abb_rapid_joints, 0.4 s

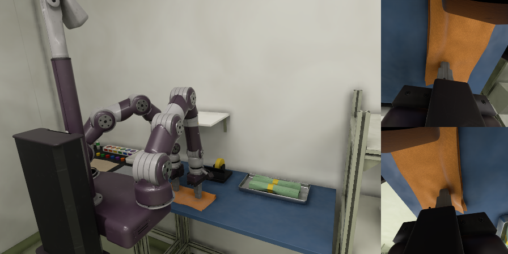R joints -7 48 2 119 -2 11 -75, 410 -146 839, 1 0 -100, 99 -11 1, 0. L joints -29 44 19 92 1 24 -68, 422 -9 838, 0 0 -100, -99 10 0, 0. Torso joints 718. Base. Camera -502 -695 1480, 82 51 -27, 51 -86 -6
T_ROB_R: MoveAbsJ [-7.4,48.2,2.0,118.6,-1.8,10.8,-74.5], vmax, fine, tool0;
T_ROB_R: g_MoveTo 0.0;
T_ROB_L: MoveAbsJ [-28.6,44.1,19.5,92.2,0.6,24.1,-67.8], vmax, fine, tool0;
T_ROB_L: g_MoveTo 0.0;
Set_torso [718.2];
Set_base [0.0,0.0,0.0];

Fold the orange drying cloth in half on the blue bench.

T_ROB_R: MoveAbsJ [-7.3,48.9,1.9,117.7,-1.7,11.1,-74.6], vmax, fine, tool0;
T_ROB_R: g_MoveTo 0.1;
T_ROB_L: MoveAbsJ [-28.4,44.9,19.2,91.3,0.6,24.4,-68.0], vmax, fine, tool0;
T_ROB_L: g_MoveTo 0.2;
Set_base [0.0,-0.1,0.0];
